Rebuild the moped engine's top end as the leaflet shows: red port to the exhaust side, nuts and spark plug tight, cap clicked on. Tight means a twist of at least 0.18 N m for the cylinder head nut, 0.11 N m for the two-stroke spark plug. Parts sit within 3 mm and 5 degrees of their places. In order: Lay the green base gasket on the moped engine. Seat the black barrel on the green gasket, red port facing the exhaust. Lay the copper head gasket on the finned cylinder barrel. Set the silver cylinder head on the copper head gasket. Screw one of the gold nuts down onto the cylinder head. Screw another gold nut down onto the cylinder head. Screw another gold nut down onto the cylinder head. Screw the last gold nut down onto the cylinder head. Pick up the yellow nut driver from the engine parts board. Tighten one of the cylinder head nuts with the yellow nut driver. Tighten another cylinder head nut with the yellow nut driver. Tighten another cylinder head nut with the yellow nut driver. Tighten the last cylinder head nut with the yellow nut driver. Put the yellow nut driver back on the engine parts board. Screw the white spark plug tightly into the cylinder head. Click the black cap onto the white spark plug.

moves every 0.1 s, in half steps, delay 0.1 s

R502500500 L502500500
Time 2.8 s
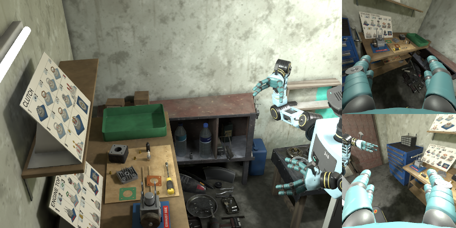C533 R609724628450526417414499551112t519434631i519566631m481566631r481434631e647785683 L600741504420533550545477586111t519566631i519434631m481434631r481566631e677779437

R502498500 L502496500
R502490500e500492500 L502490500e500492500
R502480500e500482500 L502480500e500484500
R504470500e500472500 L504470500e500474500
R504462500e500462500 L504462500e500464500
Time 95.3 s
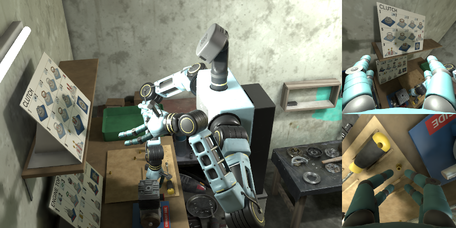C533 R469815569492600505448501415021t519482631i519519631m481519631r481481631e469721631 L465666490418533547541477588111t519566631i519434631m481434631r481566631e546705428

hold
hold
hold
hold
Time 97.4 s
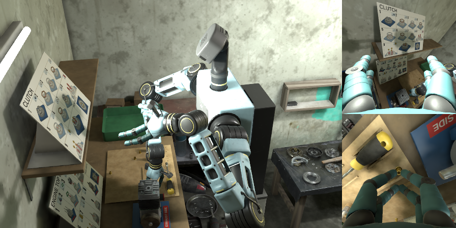C533 R469808568490599502461498408006t519489631i519511631m481506630r481494630e468716634 L465666490418532547541477588111t519566631i519434631m481434631r481566631e546705428

R503356495490386518500
R503356492491370523500
R502360488494362529500
R502368484498360531500e501390536
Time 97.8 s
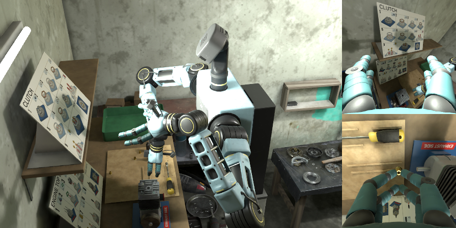C533 R469788567482598489518493402006t519489631i519511631m481506630r481494630e466704640 L465666490418532547541477588111t519566631i519434631m481434631r481566631e546705428

R501374476504360530500e503390518
R499382468510360529500e498386502
R498388458516360526500
R496396444520360523500
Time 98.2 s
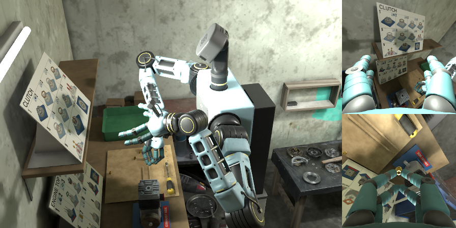C533 R469767563480595476582503444006t519489631i519511631m481506630r481494630e466687645 L465666490418532547541477588111t519566631i519434631m481434631r481566631e546705428

R492404430523362519500
R489420413526360512500
R489440397527360508500
R488468378529360502500
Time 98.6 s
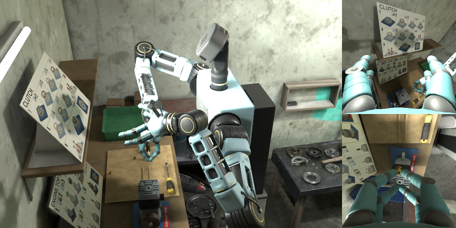C533 R467753551489597477597515519006t519489631i519511631m481506630r481494630e464671636 L465666490418533547541477588111t519566631i519434631m481434631r481566631e546705428

R489498366528360496500
R491530366525368492500
R492558378519380491500e491574344
R497576408511404492500e504572372
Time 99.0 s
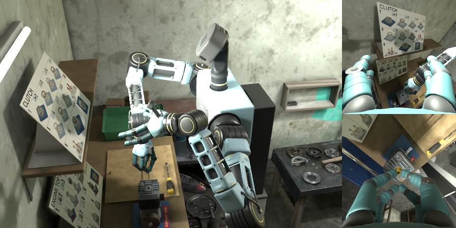C533 R464754527506600493550503587006t519489631i519511631m481506630r481494630e458675604 L465667490418533547541477588111t519566631i519434631m481434631r481566631e546705428

R498580444505432495500
R501566476502460498500
hold
hold
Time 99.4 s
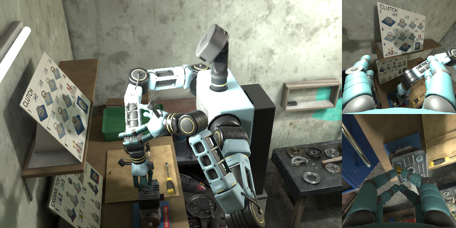C533 R464765520510599499521499598006t519489631i519511631m481506630r481494630e460684593 L465666490418533547541477588111t519566631i519434631m481434631r481566631e546705427

R501506504498498502500
hold
hold
R502508502
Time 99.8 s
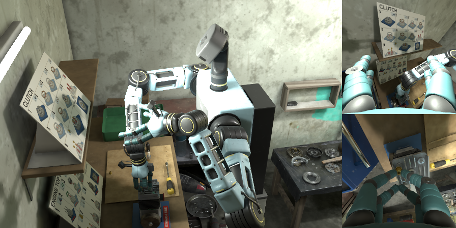C533 R464766520509600498520500598006t519489631i519511631m481506630r481494630e459684593 L465666490418533547541477588111t519566631i519434631m481434631r481566631e546705428

R505516503
R505522503
R503524504
hold
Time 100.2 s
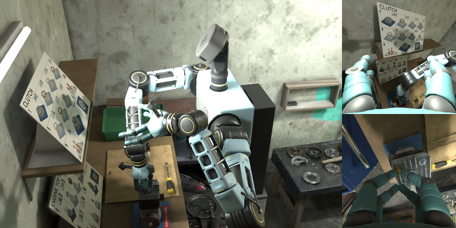C533 R464768520509600498520500598006t519489631i519511631m481506630r481494630e460686593 L465666490418533547541477588111t519566631i519434631m481434631r481566631e546705427

hold
hold
hold
R497500494500550500500t500506498i500489496m500493497r500507497e501494496
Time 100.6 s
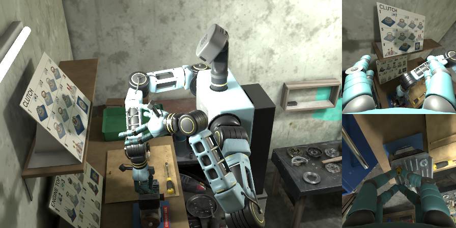C533 R465770520509600498520500598006t519489631i519511631m481506630r481494630e460687592 L465666490418533547541477588111t519566631i519434631m481434631r481566631e546705428

R494502489500600500500m500492497
R490502485500640500500e502486498
R486500486498652500500r500508497e503482492
R482500488498658500500e503482492
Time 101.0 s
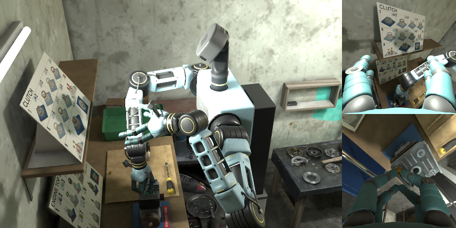C533 R463770518507600494567500574006t519489631i519511631m481505630r481494630e460686592 L465666490418532547541477588111t519566631i519434631m481434631r481566631e546705428

R479500493500658500500e505480489
R478500499500660500500e505482489
R479502505500658500500e506478487
R479500509498660500500e508476483
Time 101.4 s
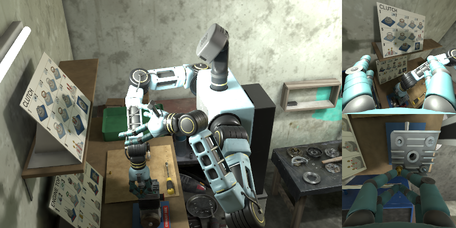C533 R460770516499600491600500495006t518489631i519511631m481506630r481494630e460682591 L465666490418533547541477588111t519566631i519434631m481434631r481566631e546705428

R482500515498658500500e508476485
R484500518500660500500e510476482
R489500522500660500500e509482480
R493500523500660500500e510482482
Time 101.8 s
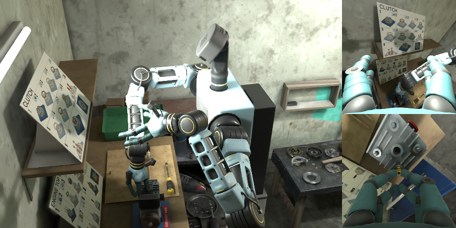C533 R456770518493600495559500419006t518489631i519511631m481506630r481494630e461678589 L465666490418533547541477588111t519566631i519434631m481434631r481566631e546705428

R498500525500658502500e510484482
R504500526500658502500e510486482
R510500525500660500500e503498493
R513502522500660500500e500508498
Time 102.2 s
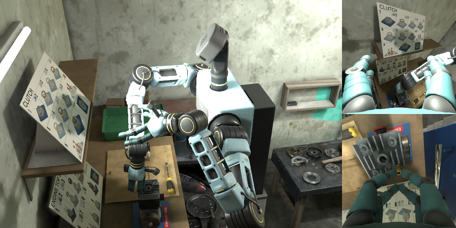C533 R455770522491600503475500403006t518489631i519510631m481506630r481494630e463675586 L465666490418533547541477588111t519566631i519434631m481434631r481566631e546705428

R517502520500660500500e500508498
R520500515500658500500e501502496
R524500511500658502500e505496491
R525500506500660500500e498508500
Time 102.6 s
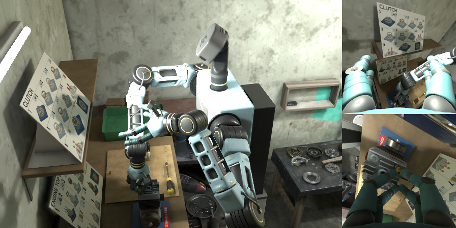C533 R458770525497600509405500470006t518489631i519510631m481506630r481494630e463675585 L465666490418533547541477588111t519566631i519434631m481434631r481566631e546705428

R526502500500660500500e497510505
R524500497500660500500e498506500
R523500491500658500500e501498496
R520500485500658500500e505490493
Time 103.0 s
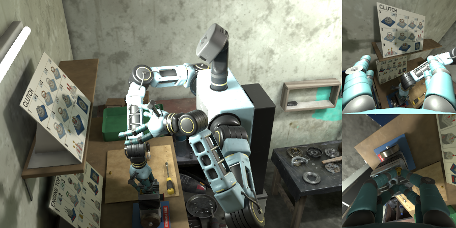C533 R462770525504600508411500546006t518489631i519510631m481506630r481494630e463675586 L465666490418533547541477588111t519566631i519434631m481434631r481566631e546705428

R516500484500650500500e507488491
R510500488500610500500e506490489
R505500493500562500500
hold
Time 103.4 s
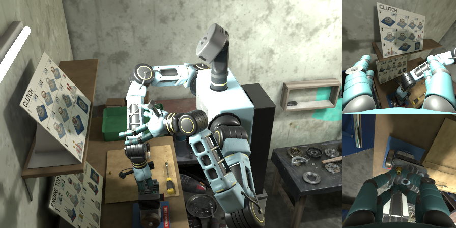C533 R464770522509600503470500595006t518489631i519511631m481506630r481494630e464673584 L465666490418533547541477588111t519566631i519434631m481434631r481566631e546705428

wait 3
Rt500503499i500494498m500496498r500504498
Rt500499500i500499500m500499500r500499500
Rt500498500i500502500m500502500r500498500
Rt500496500i500504500m500504500r500496500
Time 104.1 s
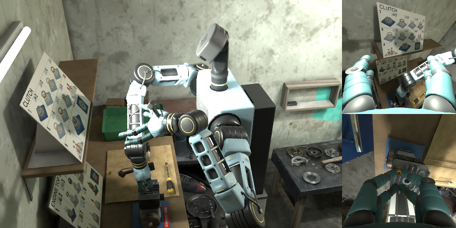C533 R464770522509600503473500596007t518488631i519512632m481506631r481492631e464673584 L465666490418533547541477588111t519566631i519434631m481434631r481566631e546705428

Rt500492500i500508499m500510500r500491500
Rt500491500i500508499m500510500
Rt500491500i500508499r500493500
Rt500499500i500506500
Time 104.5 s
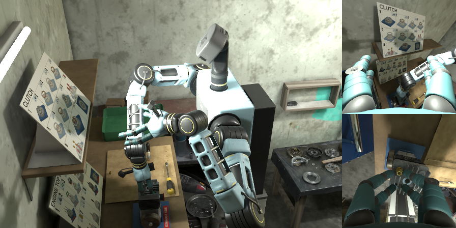C533 R464770522509600503472500596020t518481631i519517630m481515631r481485631e464673584 L465666490418533547541477588111t519566631i519434631m481434631r481566631e546705428

R503498504t500502500
R503492504i500500501
R503486504i500498500
R502484502i500497500m500501500
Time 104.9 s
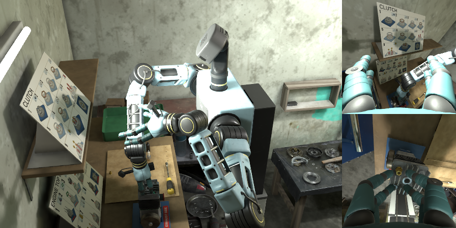C533 R464770522509600503472500596024t518481631i519521631m481517631r481482631e464673584 L465666490418533547541477588111t519566631i519434631m481434631r481566631e546705428

R502486502i500498500
hold
hold
hold
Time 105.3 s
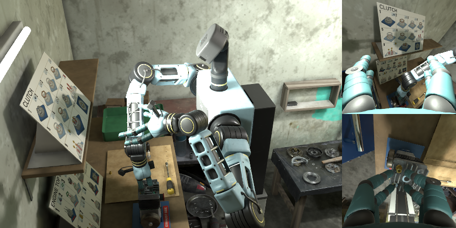C533 R464768522509600503472500596021t518481631i519519631m481518631r481482631e464672585 L465666490418533547541477588111t519566631i519434631m481434631r481566631e546705428

hold
Rt500498501i500502501m500502501r500497501
Rt500487504i500513504m500514504r500486504
Rt500472504i500531504m500531504r500469504
Rt500463500i500540500m500541500r500460500
Rt500466497i500536497m500536497r500464497
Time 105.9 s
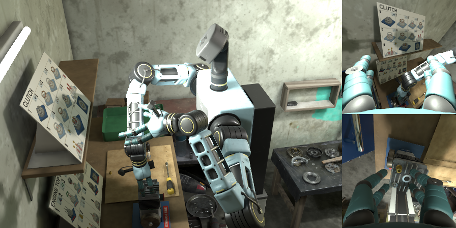C533 R464768522509600503472500596072t518455635i519543635m481544635r481457635e464671585 L465666490418533547541477588111t519566631i519434631m481434631r481566631e546705428

hold
Ri500511497r500489497
hold
Rt500499499
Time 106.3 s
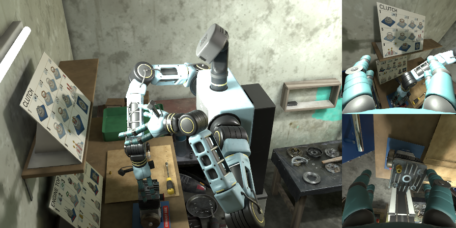C533 R464768522509600503472500596112t518435632i519565632m481565632r481435632e464671585 L465666490418533547541477588111t519566631i519434631m481434631r481566631e546705428

Rt500511499i500489499m500489499r500511499
Ri500488500r500512500
Rt500511500i500489500m500490500r500511500
Rt500511500i500489500m500490500r500511500
Rt500512497i500489499m500489500r500511499
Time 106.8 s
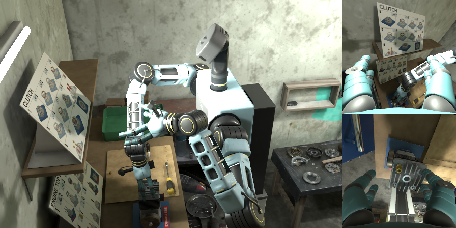C533 R464768522509600503472500596093t518446631i519555631m481555631r481445631e464671585 L465666490418533547541477588111t519566631i519434631m481434631r481566631e546705428

Rt500511493i500489495m500490498r500511495
Rt500515484i500489488m500490491r500512488
Rt500515483i500483482m500487485r500517482
Rt501512487i500486485m500485483r500514485
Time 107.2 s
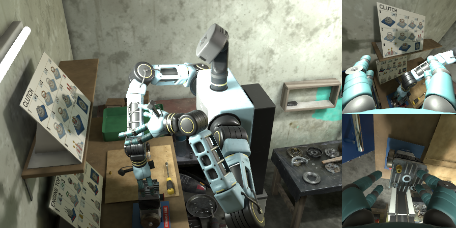C533 R464768522509600503472500596064t518462624i519542627m481544629r481458627e464671585 L465666490418533547541477588111t519566631i519434631m481434631r481566631e546705428

Rt500509492i500489488m500487486r500511488
Rt500508496i500491493m500490490r500508493
Rt500510498i500492496m500491494r500508496
Rt500506499i500491498m500491497r500509498
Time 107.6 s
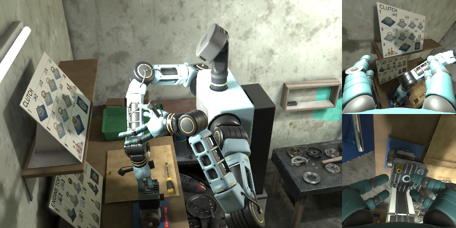C533 R464768522509600503472500596034t519476610i519526611m481527612r481474611e464671585 L465666490418533547541477588111t519566631i519434631m481434631r481566631e546705428

Rt500505500i500494499m500490499r500506499
Rt500504500i500494500m500495500r500505500
Rt500503500i500495500m500495500r500504500
Rt500502499i500497499m500498499r500503499
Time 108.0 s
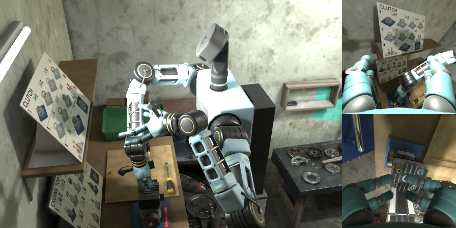C533 R464768522509600503472500596018t519484609i519518609m481517609r481482609e464672585 L465666490418533547541477588111t519566631i519434631m481434631r481566631e546705428

Rt500501500i500499500m500499500r500501500
Ri500499500m500499500r500501500
hold
Rr500501500
Rt500499500
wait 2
R503498506500492500500
R503500508500476500500
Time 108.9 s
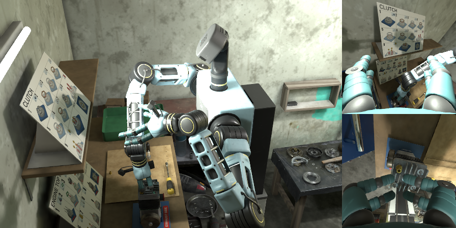C533 R464768522509600503472500596013t519485609i519514609m481515609r481485609e464672585 L465666490418533547541477588111t519566631i519434631m481434631r481566631e546705428

R500500514500436500500
R495502519500396500500e493516507
R487504520500364500500e493518507
R484506518500350500500e495518505
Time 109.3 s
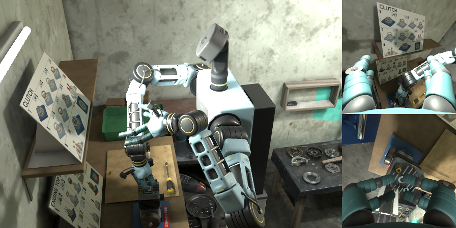C533 R463768524507600507431500572013t519485609i519514609m481515609r481485609e463673586 L465666490418533547541477588111t519566631i519434631m481434631r481566631e546705428

R480504513500346500500e495518505
R479504509500346500500e495518505
R477504505500344500500e495516505
R478504499500344500500e496514503
